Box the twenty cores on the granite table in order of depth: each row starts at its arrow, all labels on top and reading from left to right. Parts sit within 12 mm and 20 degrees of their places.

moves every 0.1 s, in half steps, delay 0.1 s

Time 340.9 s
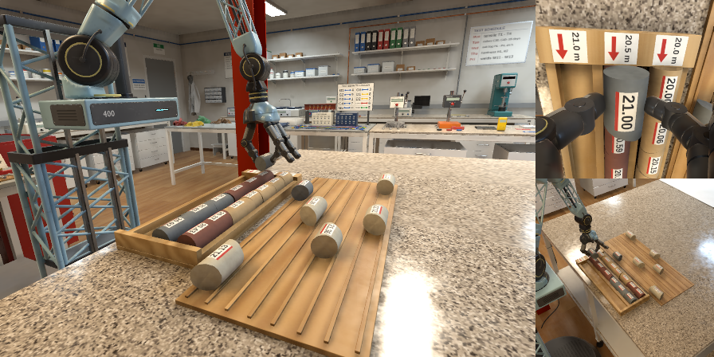C514 R494545493507600497590492457039t500468676i530603673m500530678r470603673e444370504

R434502512
R464500506
R485498503
R496498502
hold
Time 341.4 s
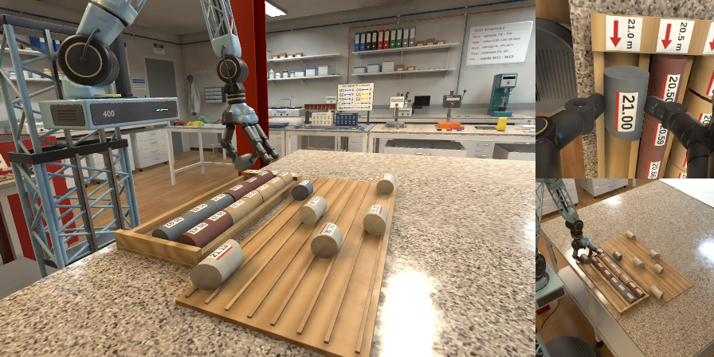C514 R479545496507600497590492457039t500468676i530603673m500530678r470603673e439366504

hold
R499512502
R496526505
R498540506
R499544507
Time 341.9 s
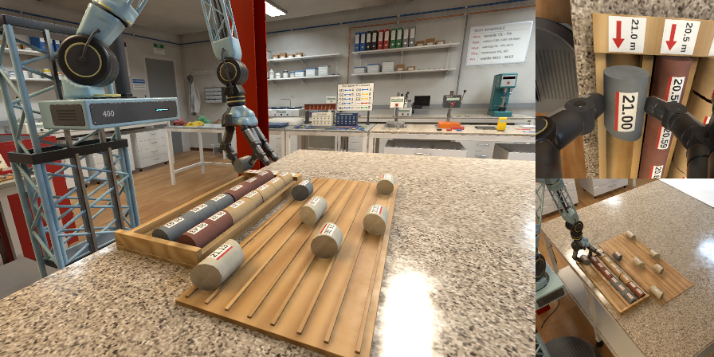C514 R479548497506600497590493457039t500468676i530603673m500530678r470603673e442368504

R501542508
R502536507
R503526505
R502516504
R499508502
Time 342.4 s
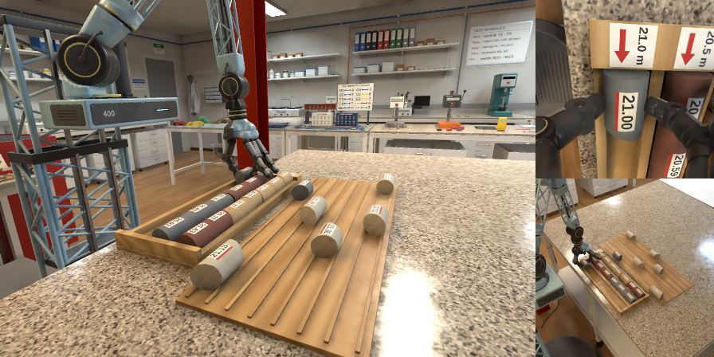C514 R479558498506600497590493457039t500468676i530603673m500530678r470603673e452376504

hold
R500504500
hold
R500498500500500500500
hold
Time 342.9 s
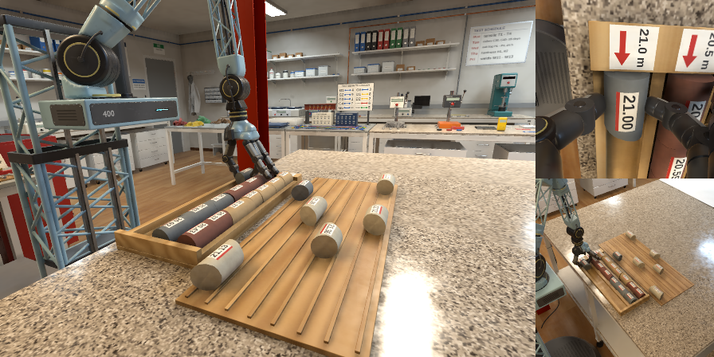C514 R479559499506600497590494457039t500468675i530603673m500530678r470603673e453377503

hold
hold
R498500499t500523492i500505497m500465486r500505497
Rt500510498i500502499m500484496r500502499
Rt500499500i500500501m500500501r500499500
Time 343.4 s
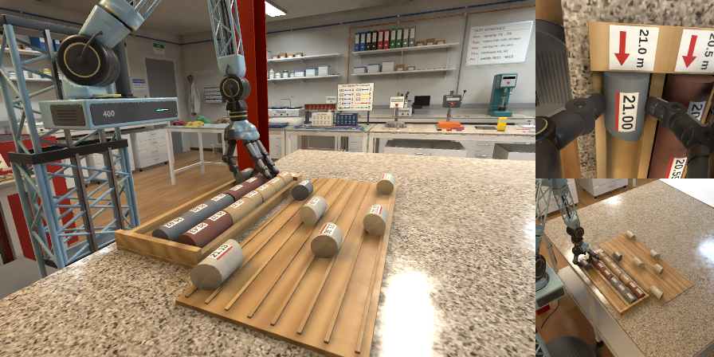C514 R479559499505600498590494457039t500468675i530603673m500530678r470603673e453377503

Rm500501500r500498501
hold
Rt500499500m500500499
Ri500503498r500503498
R500490500
R500476500
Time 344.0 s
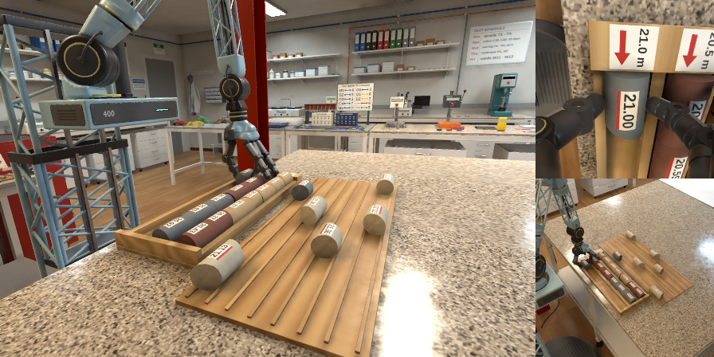C514 R479559499506600497590494457044t500466676i530603673m500533678r470603673e453377503

R509454492i500502499r500503499
R521438481i500510493r500510493
R545442462i500511492r500513491
R564464444t500499500i500508494r500512491
R578486430i500512490
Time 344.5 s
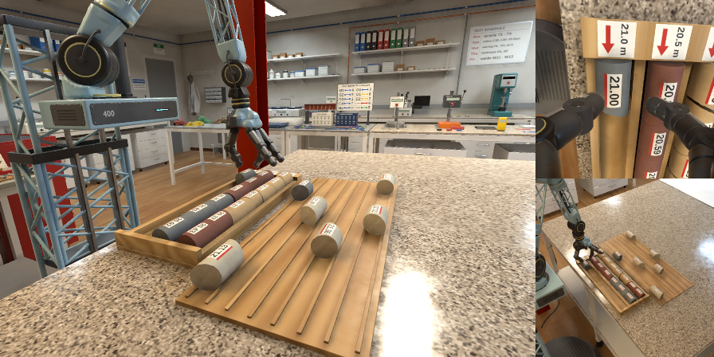C514 R483548495506600498590493457043t500466676i530611668m500533678r470611668e444369503

R582500428i500511491r500505496
R581506427500500503500r500506495
R580510429i500509492
R582510428i500505496
R581508430500500500500i500504496
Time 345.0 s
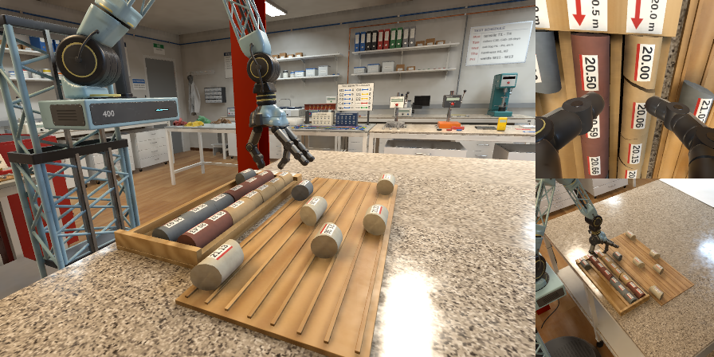C514 R504547477504600498590496457044t500465676i530621660m500533678r470622659e452374493

R576508433r500502498
R570508436
R554506452
R537504466r500503497
R519502484r500503497
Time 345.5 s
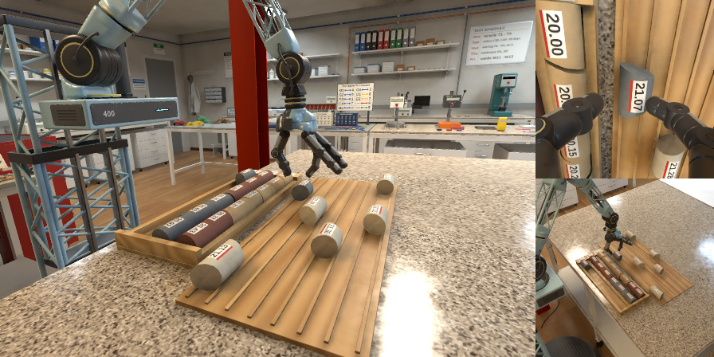C514 R523549461503600498590497457044t500465676i530625657m500533678r470622659e461383484

hold
R500500500
hold
Rt500499500m500501500
R500510500502502501500t500498500
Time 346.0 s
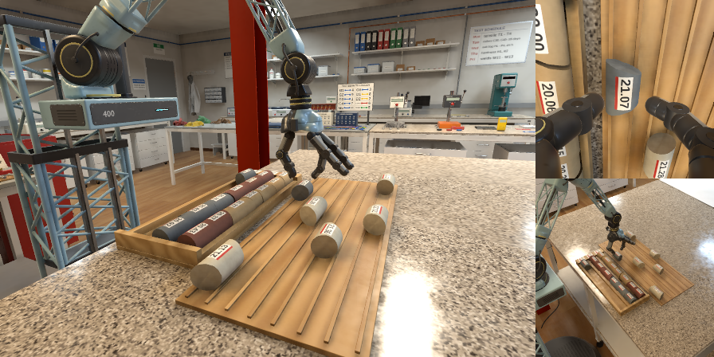C514 R525549459504600498590496457044t500465676i530625657m500533678r470622659e462384483

R500524500
R500538500
R500542500
R499536502
R500524500
